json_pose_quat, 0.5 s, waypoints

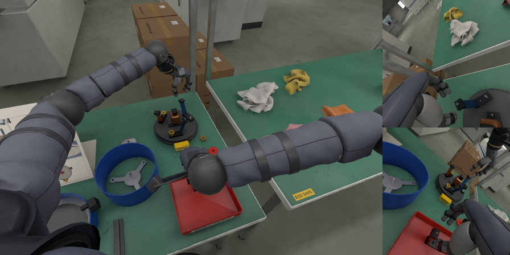R 363 119 948, 3 -2 -100, 82 57 1, 36, tips 15 21 124, 24 72 125, 6 72 125, -10 40 66, -21 40 59. L 690 281 984, 0 11 -99, -90 43 5, 37, tips 15 -21 125, 24 -72 126, 7 -73 126, -10 -41 62, -21 -39 58. Base. Head 20 48. Camera 124 27 1439, 63 23 -74, 34 -94 0
{"right": {"position": [0.363, 0.119, 0.948], "rotation": [0.020, 0.463, 0.886, -0.002], "gripper": 0.036, "thumb": [0.015, 0.021, 0.124], "index": [0.024, 0.072, 0.125], "middle": [0.006, 0.072, 0.125], "ring": [-0.010, 0.040, 0.066], "little": [-0.021, 0.040, 0.059]}, "left": {"position": [0.690, 0.281, 0.984], "rotation": [0.028, -0.534, 0.844, 0.046], "gripper": 0.037, "thumb": [0.015, -0.021, 0.125], "index": [0.024, -0.072, 0.126], "middle": [0.007, -0.073, 0.126], "ring": [-0.010, -0.041, 0.062], "little": [-0.021, -0.039, 0.058]}, "base": [0.000, 0.000, 0.000], "head": [0.351, 0.836]}

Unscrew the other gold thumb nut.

{"left": {"position": [0.691, 0.280, 0.984], "rotation": [0.027, -0.534, 0.844, 0.046], "index": [0.023, -0.073, 0.126], "ring": [-0.010, -0.041, 0.066], "little": [-0.021, -0.039, 0.060]}, "base": [0.000, 0.000, -0.015]}
